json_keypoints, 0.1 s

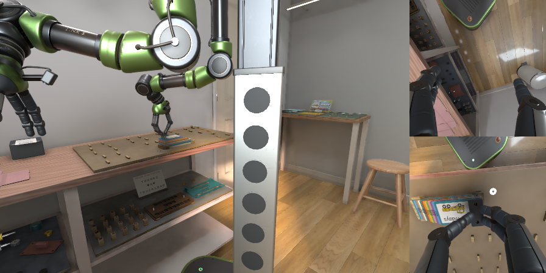R 364 -227 98, 0 0 -100, 49 87 0, 9, tips 0 -14 146, 12 13 147, -12 12 147. L 321 392 213, 0 0 -100, -58 82 0, 126, tips 0 75 145, 12 -74 147, -12 -74 147. Base. Camera -172 647 295, 33 -92 -22, -94 -34 -3
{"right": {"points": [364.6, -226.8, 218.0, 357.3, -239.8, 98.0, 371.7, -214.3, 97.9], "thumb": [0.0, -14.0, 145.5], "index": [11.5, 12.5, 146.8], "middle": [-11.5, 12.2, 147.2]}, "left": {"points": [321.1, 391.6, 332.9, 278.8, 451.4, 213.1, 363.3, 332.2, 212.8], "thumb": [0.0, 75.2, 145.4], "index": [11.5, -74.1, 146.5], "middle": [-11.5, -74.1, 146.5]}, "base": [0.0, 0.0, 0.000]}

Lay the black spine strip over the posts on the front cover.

{"right": {"points": [366.8, -228.1, 217.0, 361.8, -237.1, 97.1, 371.6, -219.6, 97.0], "thumb": [0.0, -4.5, 142.0], "index": [11.5, 6.1, 144.3], "middle": [-11.5, 4.7, 144.3]}, "left": {"points": [320.9, 391.7, 333.0, 278.6, 451.5, 213.1, 363.2, 332.4, 212.8]}, "base": [0.1, 0.0, 0.000]}
